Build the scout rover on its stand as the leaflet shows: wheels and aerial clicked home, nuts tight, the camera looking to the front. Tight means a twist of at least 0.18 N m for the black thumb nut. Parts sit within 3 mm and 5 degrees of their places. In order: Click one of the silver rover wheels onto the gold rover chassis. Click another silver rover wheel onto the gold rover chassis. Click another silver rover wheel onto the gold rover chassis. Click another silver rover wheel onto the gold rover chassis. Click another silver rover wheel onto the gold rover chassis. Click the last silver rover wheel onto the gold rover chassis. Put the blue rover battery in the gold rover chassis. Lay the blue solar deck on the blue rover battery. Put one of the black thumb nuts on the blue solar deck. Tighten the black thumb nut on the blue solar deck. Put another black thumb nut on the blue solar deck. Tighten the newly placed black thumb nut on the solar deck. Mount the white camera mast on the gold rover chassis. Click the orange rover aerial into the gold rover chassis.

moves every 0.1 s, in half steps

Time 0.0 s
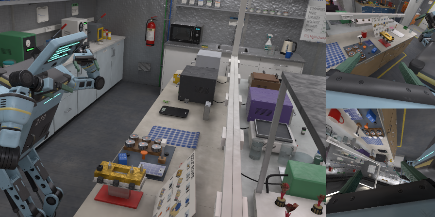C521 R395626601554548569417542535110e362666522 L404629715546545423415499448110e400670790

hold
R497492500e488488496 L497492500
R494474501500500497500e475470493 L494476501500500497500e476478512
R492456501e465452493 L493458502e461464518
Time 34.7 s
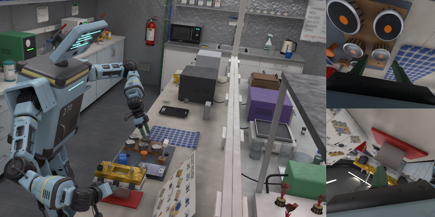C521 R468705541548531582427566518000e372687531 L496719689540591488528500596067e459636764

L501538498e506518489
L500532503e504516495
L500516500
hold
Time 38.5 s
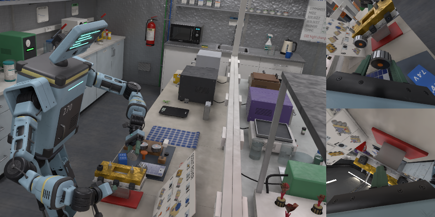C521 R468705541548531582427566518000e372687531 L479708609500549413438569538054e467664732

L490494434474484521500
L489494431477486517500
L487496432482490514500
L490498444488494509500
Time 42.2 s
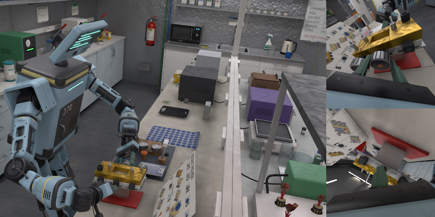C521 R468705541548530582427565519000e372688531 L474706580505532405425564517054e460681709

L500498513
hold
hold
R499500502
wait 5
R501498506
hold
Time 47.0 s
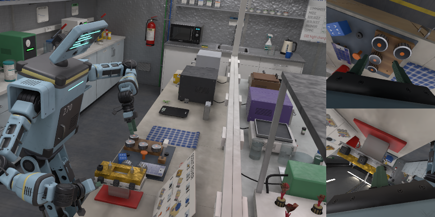C521 R450705545548531582427565518000e352686530 L476709681531592477520518596069e457635768

L502504567525514481500
L503506552519510485500
L502514534513506490500
L501518518506504495500
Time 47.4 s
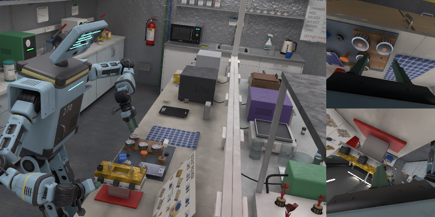C521 R450705545548531582427565518000e352687529 L477711692540591487529501596069e454635773

L501516506
L500510500
L500506500
hold
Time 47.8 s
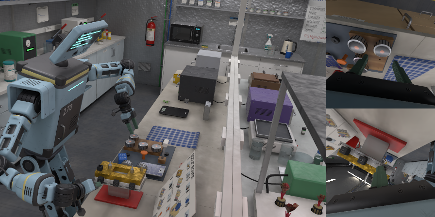C521 R450705545548531582427565518000e352687529 L477714693541590487530500595069e454636773

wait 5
R498502499
hold
hold
hold
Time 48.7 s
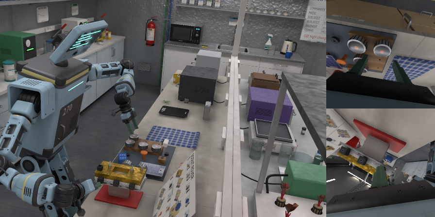C521 R450705545548531582427565518000e352687530 L477714693541590487530500596069e454636773

L500514500502500501500
L500530500
R501500498 L502542501
L500544503e507518490
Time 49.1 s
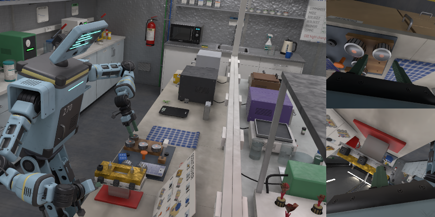C521 R450705545548531582427565518000e352687530 L477719693540591488530500596069e455639772

L499540502
L500530500
L500518500
hold
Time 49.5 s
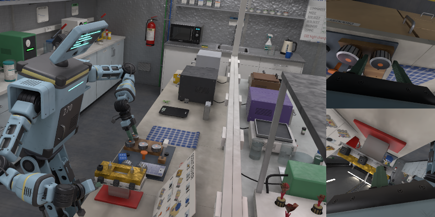C521 R450705545548531582427565518000e352687529 L477726693540591488530500596069e456642770

hold
L500498500500500500475
hold
hold
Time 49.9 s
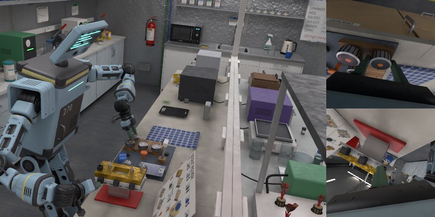C521 R450705545548531582427565518000e352687529 L477726693540591488530500596055e456642770

hold
hold
hold
L500482500
L500464500
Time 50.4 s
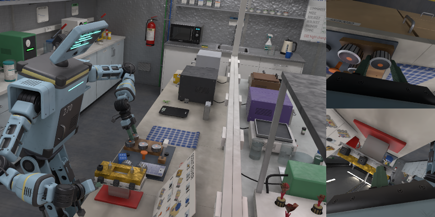C521 R450705545548531582427565518000e352687529 L477723693540591488530500596054e455642771

L500446497
L497440490498498503500
L493448470488494509500e502470494
L487466447479488517500
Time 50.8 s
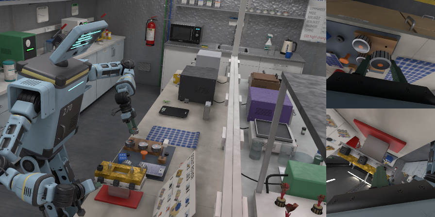C521 R450705545548531582427565518000e352687529 L476712689537592484526506596054e455636772

L487484432474486521500
L486496429473484522500
L485500431473484522500
L485500431473484522500e518512473
